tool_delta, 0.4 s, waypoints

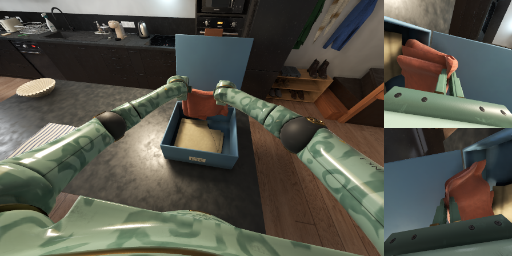R 161 421 602, 14 58 80, -10 82 -57, 8. L -32 418 638, 15 57 81, 10 -82 57, 8. Base. Head 10 50. Camera 714, 0 77 64, 100 0 0

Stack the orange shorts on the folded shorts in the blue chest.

R499601460483500500498 L501399460517499500498 B500500500
